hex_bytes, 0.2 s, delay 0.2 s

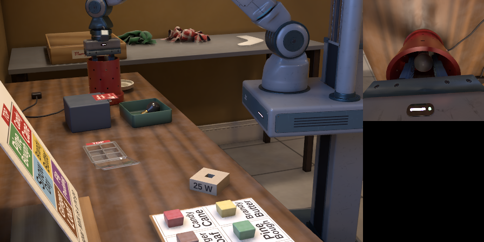R -260 334 1474, 0 100 -1, -93 0 -37, 38. Camera 421, -1 32 95, 100 2 0

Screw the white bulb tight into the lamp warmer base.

7FF7FF809800803C6AAFD
